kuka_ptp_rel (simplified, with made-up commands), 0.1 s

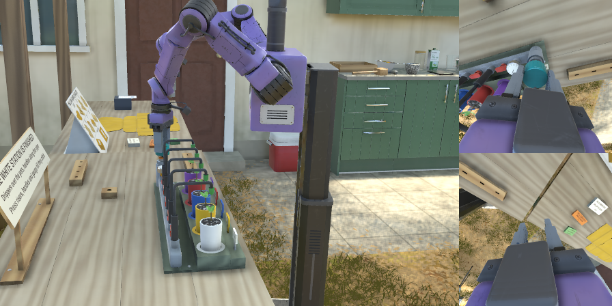R joints 160 49 10 105 -32 -81 -16, 472 -384 256, 0 0 -100, 84 -54 0, 38. L joints 136 7 35 112 -32 -49 57, 428 72 150, 0 0 -100, -25 -97 0, 47. Torso joints 837. Base. Camera 164 1751 626, 2 -96 -28, -100 -3 2

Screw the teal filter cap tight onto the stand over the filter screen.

R: PTP_REL {A1 -0.10, A2 -0.06, A3 0.07, A4 -0.05, A5 0.03, A6 0.01, A7 0.00}
L: PTP_REL {A1 -0.14, A2 0.01, A3 -0.08, A4 -0.09, A5 -0.08, A6 0.07, A7 -0.08}
L: GRIP(44.5)
